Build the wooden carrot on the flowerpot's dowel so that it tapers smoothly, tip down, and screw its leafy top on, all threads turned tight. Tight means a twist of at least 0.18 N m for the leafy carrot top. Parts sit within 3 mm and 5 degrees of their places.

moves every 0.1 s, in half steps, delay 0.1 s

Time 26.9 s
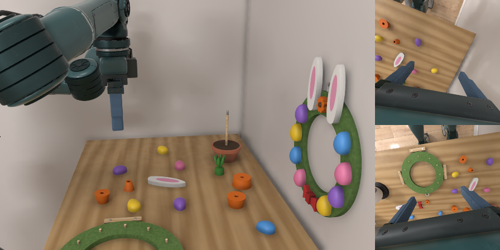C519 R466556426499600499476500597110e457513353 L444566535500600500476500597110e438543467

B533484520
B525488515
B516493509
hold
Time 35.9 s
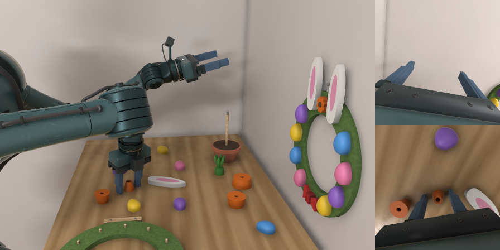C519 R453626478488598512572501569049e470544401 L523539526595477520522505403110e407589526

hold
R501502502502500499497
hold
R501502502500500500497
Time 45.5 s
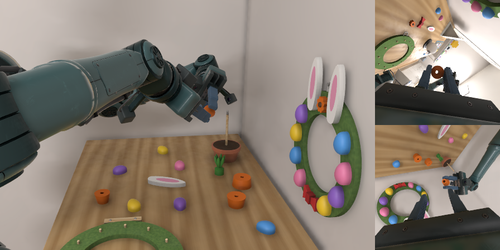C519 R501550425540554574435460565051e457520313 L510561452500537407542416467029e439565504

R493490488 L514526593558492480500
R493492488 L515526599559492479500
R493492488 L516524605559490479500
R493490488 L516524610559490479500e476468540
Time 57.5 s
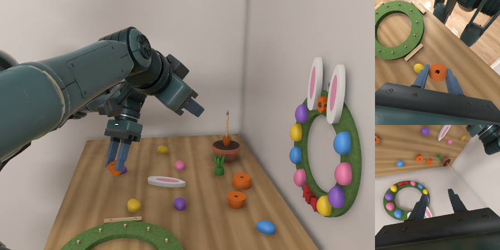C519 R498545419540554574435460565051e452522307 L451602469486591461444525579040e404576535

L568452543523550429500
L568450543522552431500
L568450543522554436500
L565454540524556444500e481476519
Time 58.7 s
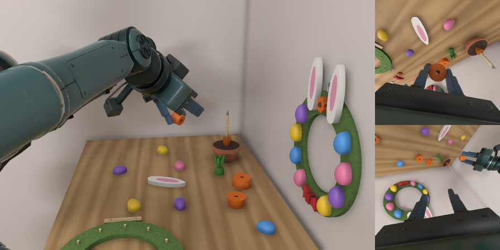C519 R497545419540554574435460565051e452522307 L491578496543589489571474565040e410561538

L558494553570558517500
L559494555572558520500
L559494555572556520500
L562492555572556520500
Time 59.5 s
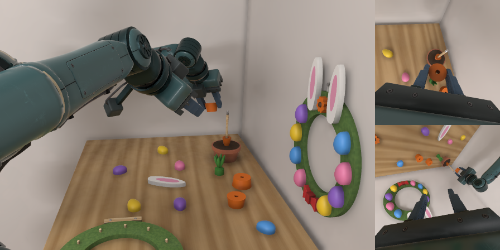C519 R498545419540554574435460565051e452522307 L519575519536577553589489456040e432544520

L520496516523518506500
hold
hold
L500502500500500500500
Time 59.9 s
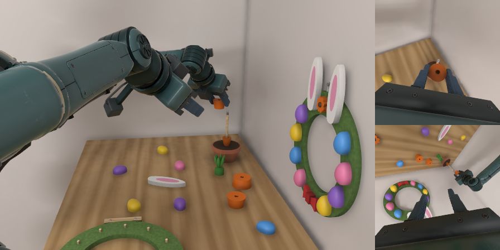C519 R497545419540554574435460565051e452522307 L522574522539571559584500445040e433543519

Le498492501
hold
hold
hold
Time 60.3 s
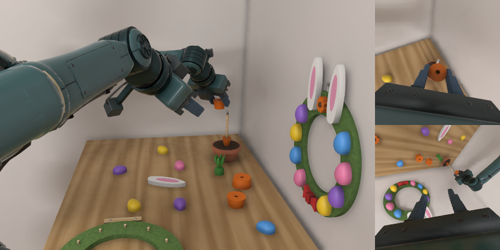C519 R497545419540554574435460565051e452522307 L522574522539570559583500445040e432542519

hold
L505500504
L509502513
L517504523
L524506532
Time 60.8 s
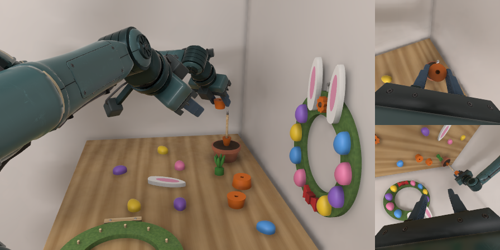C519 R497545419540554574435460565051e452522307 L523574524539571559584500445040e433543519

L528506539
L527508538501500497500
L518514524
L510520510
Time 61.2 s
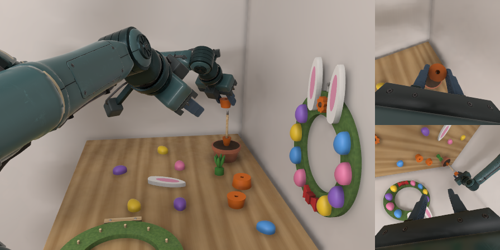C519 R498545419540554574435460565051e452522307 L529576531539570559584499445040e435543516

L504518503
L500516500
L500512500
L500508500
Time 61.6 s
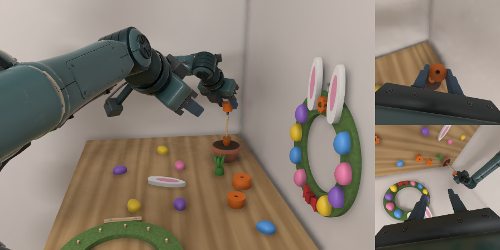C519 R497545419540554574435460565051e452522307 L530580533540570559584499445040e435546516

hold
hold
hold
L500506500
L500516500
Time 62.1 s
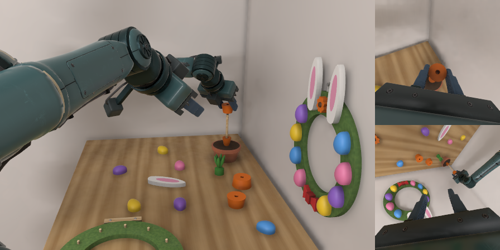C519 R497545419540554574435460565051e452522307 L530581533540570559584499445040e435546516

L500530500
L500542500
L500552500
L500556500
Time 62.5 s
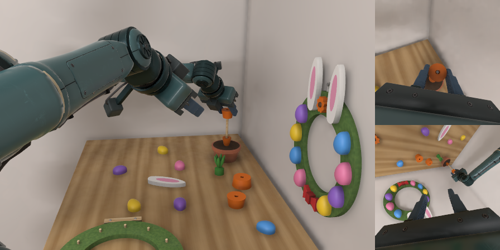C519 R497545419540554574435460565051e452522307 L530588533540570559584499445040e435550516

L500558500
L500554500
L500544500
L500530500
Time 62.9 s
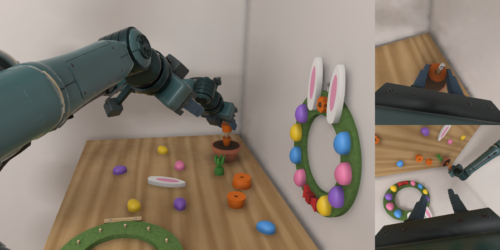C519 R497545419540554574435460565051e452522307 L530599533540570559584499445040e435555515

L500516500
L500506500
L500502500
hold
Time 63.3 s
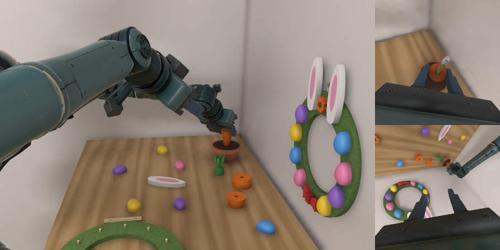C519 R497545419540554574435460565051e452522307 L530603533540570559584499445040e435557514

hold
L500502500500500500522
hold
hold
hold
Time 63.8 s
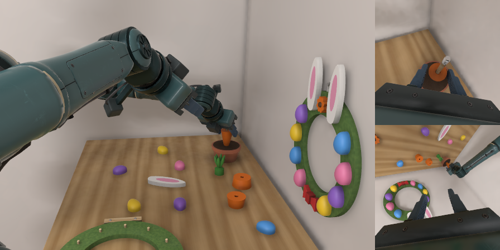C519 R498545419540554574435460565051e452522307 L530603533540570559584499445053e435557514

hold
hold
L495494496
L491484487
L482464471
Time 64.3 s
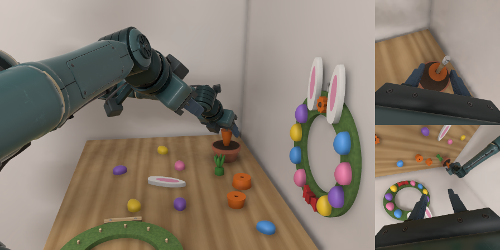C519 R498545419540554574435460565051e452522307 L530603532540570559584499445062e435557515

L471446454500502500500e489472522
L472450431499512503509e490472519
L484480411498528508500e496486509
L496508395495542512500e499498503
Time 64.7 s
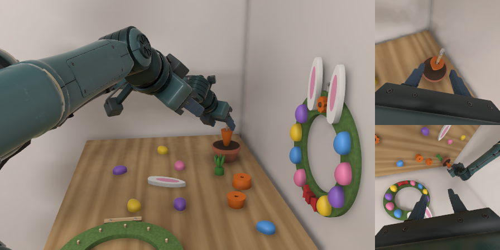C519 R497545419540554574435461565051e452521307 L525593523542570558582499442066e433552519

L503524387493552513500
L507532383493556513500
L508536380494556515500
L508536380494558515500
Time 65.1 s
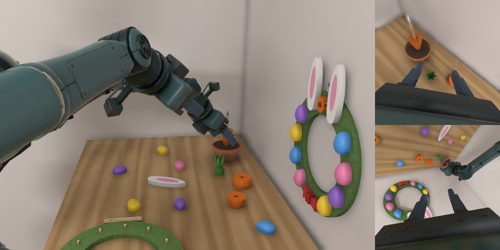C519 R497545419540554574435460565051e452522307 L525597499552576538556503417071e433553518

L504534377492560515500
L503532383491556514500
L502530390493552513500
L502526408494544510500
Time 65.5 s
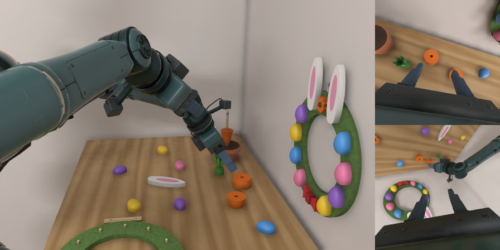C519 R497545419540554574435460565051e452522307 L526605473554583511516503401071e437556512

L502518436497532506500
L500510466497518504500
hold
hold
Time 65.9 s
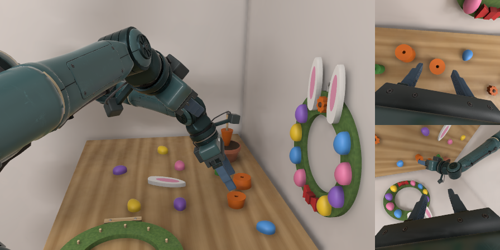C519 R497545419540554574435460565051e452522307 L526609458550587495490500400071e439559507

hold
hold
L504510500
L509522500
L514538501
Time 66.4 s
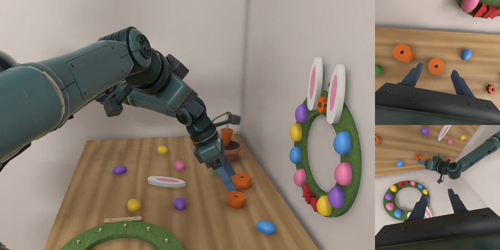C519 R497545419540554574435460565051e452522307 L526610458550587495491500400071e440559506

L519548501e506516478
L516548500
L512538501
L506526499
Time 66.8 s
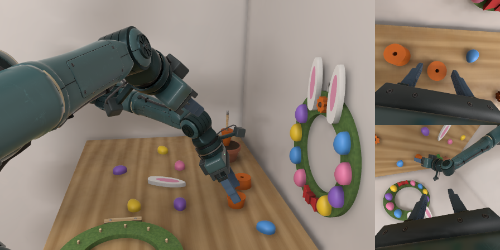C519 R498545419540554574435460565051e452522307 L530620458549587495491500400071e441564502

L503514501
L500508500
hold
hold
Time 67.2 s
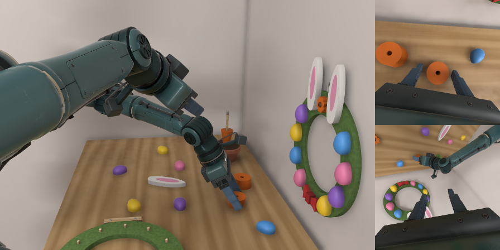C519 R497545419540554574435460565051e452522307 L531623458550587495491500400071e441565501

hold
L500498500500500500495
hold
hold
L500500500500500500495
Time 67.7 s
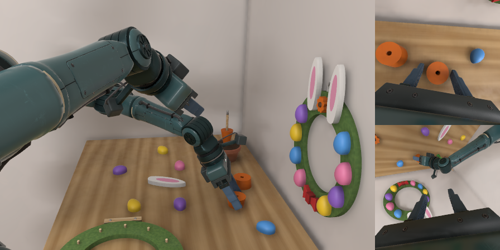C519 R497545419540554574435460565051e452522307 L531623458550587495491500400066e441565501

hold
L500500500500500500495
hold
L500500500500500500495
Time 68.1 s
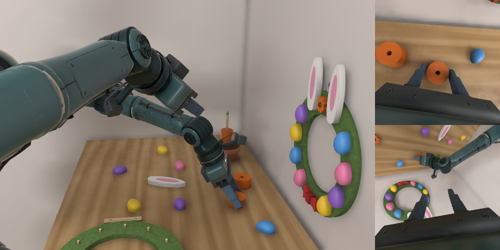C519 R497545419540554574435460565051e452522307 L531623458550587495491500400056e441564501

hold
L500500500500500500495
hold
L500500500500500500495
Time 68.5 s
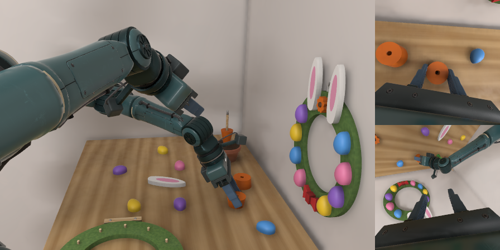C519 R497545419540554574435460565051e452522307 L531623458550587495491500400048e441564501

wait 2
L500496500
L500486500
L501466502
L500444504
L496426518500496500500
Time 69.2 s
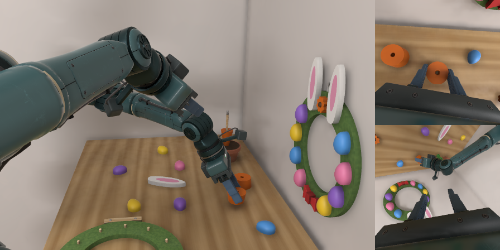C519 R498545419540554574435460565051e452522307 L531618459550587495491500400048e441563501

L493420538500490500500
L491420559500486500500
L491420571500484500500
L487420577500484500500
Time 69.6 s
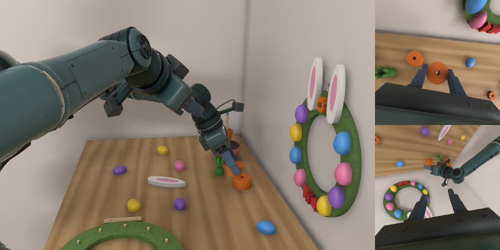C519 R498545419540554574435460565051e452522307 L529599470550586500500500400048e438553510

Re500502500 L487424577500484500500e478456539
L486432580501482502500
L488438586501482502500
L487450589500482500500
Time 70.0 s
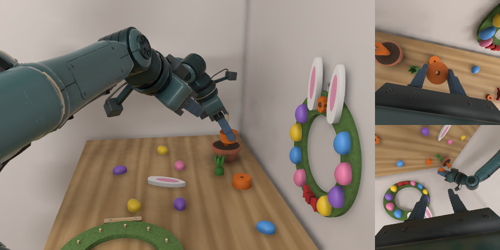C519 R497545419540554574435460565051e452522307 L526585485550587506511500401048e434547517

L485458594500482500500
L483470600500484500500
L485480606500484500500
L485488606500484500500
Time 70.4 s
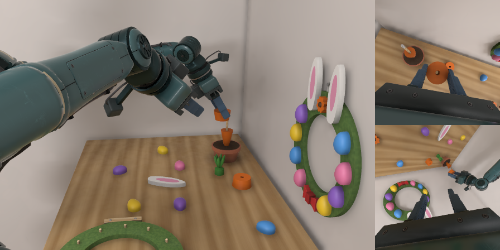C519 R497545419540554574435460565051e452522307 L523577509548587512525500403048e427543526

L484490602502484499500
L486494583502486499500e479490520
L491496555500490500500
L496498530
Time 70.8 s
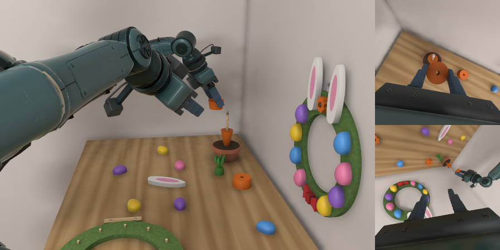C519 R497545419540554574435460565051e452522307 L520575526547586517534500406048e422542531

hold
L499500503
hold
hold
L507500501
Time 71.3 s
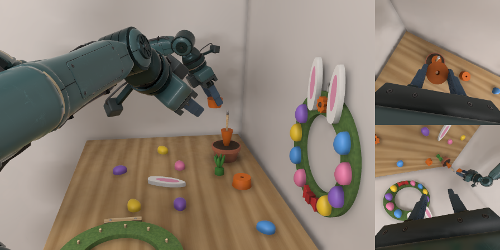C519 R497545419540554574435460565051e452522307 L520575528547587517535500406048e421542531

L514502504
L525502509
L534504513
L542506514
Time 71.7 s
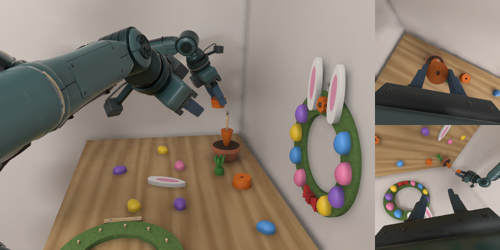C519 R497545419540554574435460565051e452522307 L525576530547587517535500406048e426542527

L540508515
L525512509
L511518503502500499500
L501520502
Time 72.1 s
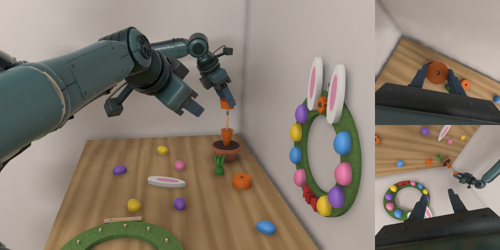C519 R498545419540554574435460565051e452522307 L530578532547587517535500406048e431542522

L500516500
L501510502
L500506500
hold
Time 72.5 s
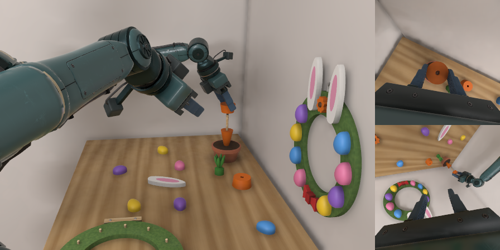C519 R497545419540554574435460565051e452522307 L531581532547586518535500406048e430544522

hold
hold
L500506500
L500516500
L500530500
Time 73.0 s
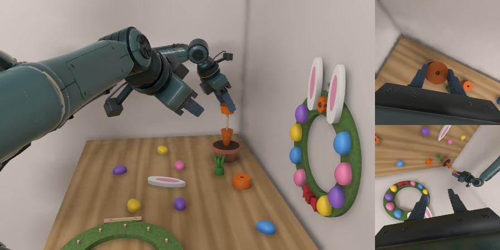C519 R497545419540554574435460565051e452522307 L530582532547586518535500406048e430545522

L500542500
L500550500
L500550500
L501540502
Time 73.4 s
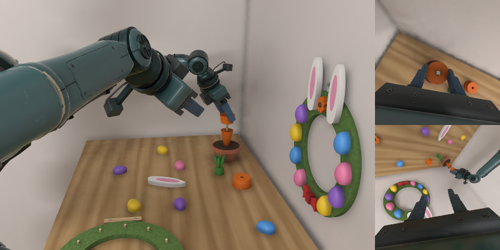C519 R498545419540554574435460565051e452522307 L530591532547586518535500406048e430548523

L500528500
L500516500
hold
L500502500
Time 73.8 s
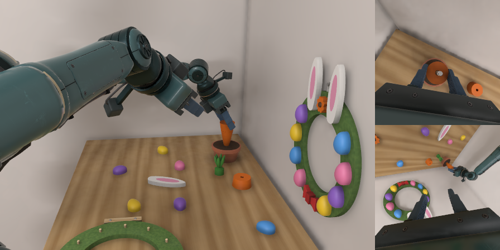C519 R497545419540554574435460565051e452522307 L531596532547586518535500406048e430552523

hold
hold
L500502500500500500523
hold
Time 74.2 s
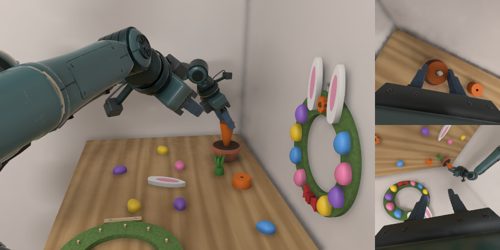C519 R497545419540554574435460565051e452522307 L531597532547586518535500406049e430552523

hold
hold
L500498500
L492492498
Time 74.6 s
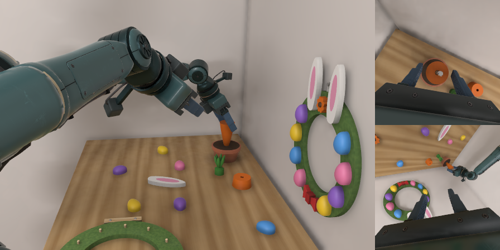C519 R497545419540554574435460565051e452522307 L530597532547586518535500406071e430552523

L483480493
L467464489e468480533
L451448481
L452448483
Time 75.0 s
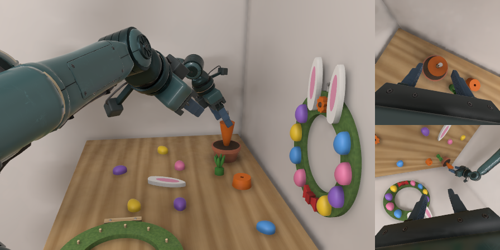C519 R498545419540554574435460565051e452522307 L524589529547586518535501406071e424548529

L466462487
L480480493
hold
hold
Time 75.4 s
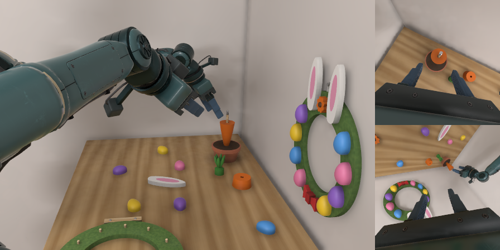C519 R498545419540554574435460565051e452522307 L519584528547586518535500406071e420546532

hold
R502506492 L506496485
R505514484e491510487 L513492470
R510528467e483520477 L525484446
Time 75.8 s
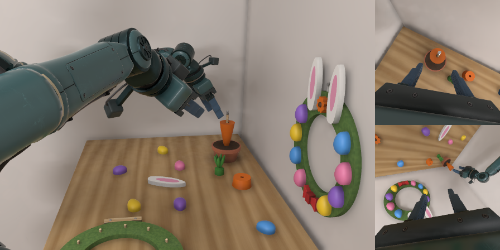C519 R498546417540554574435460565051e451523305 L520583524547586518535500406071e422546531

R511538453 L533478426
R515550440 L537472409
R517554434 L540472406
R516552437 L541472407
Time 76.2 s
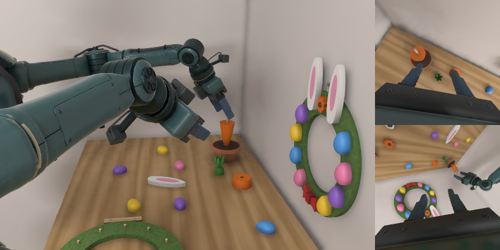C519 R501556405540554574435460565051e444533298 L528578507547586518535500406071e432543520

R512544446498500501500 L537474417
R510532463 L526480438
R506520478 L518488461
R503508489 L508496485
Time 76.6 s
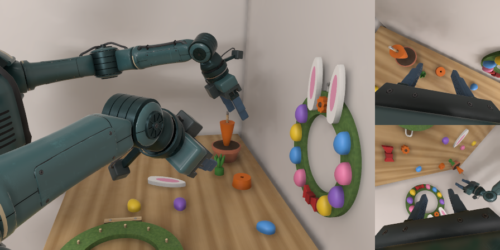C519 R503563397540554574435460565051e439539294 L534574493547586518535500406071e439540509

hold
R500500500
hold
L500500500
B500503499
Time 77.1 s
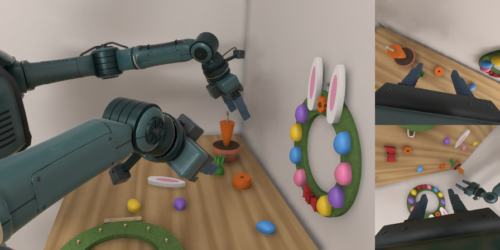C519 R503564396540555574435460565051e439539293 L534574492547586518535500406071e439540509

B501508497
L501500502 B502513494
B504518492
B505523490
